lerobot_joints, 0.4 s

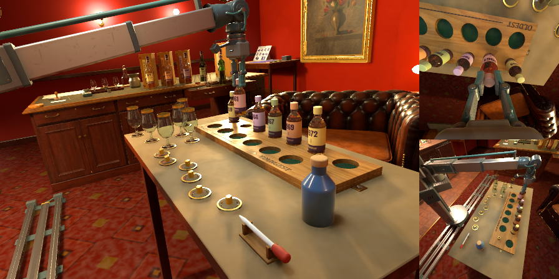R joints 48 99 252 237 0 -100 -6, 672 -699 189, 0 0 -100, 68 74 0, 19. Torso joints 575. Base. Camera -310 -791 309, 93 21 -31, 19 -98 -9
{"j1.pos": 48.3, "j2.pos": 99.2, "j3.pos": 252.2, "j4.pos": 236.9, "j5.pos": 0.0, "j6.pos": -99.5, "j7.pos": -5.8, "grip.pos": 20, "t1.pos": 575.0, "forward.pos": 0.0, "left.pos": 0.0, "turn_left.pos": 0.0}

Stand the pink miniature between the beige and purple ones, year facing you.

{"j1.pos": 48.1, "j2.pos": 97.0, "j3.pos": 261.6, "j4.pos": 246.5, "j5.pos": 0.0, "j6.pos": -97.3, "j7.pos": -6.0, "grip.pos": 0, "t1.pos": 575.1, "forward.pos": 0.1, "left.pos": 0.0, "turn_left.pos": 0.0}
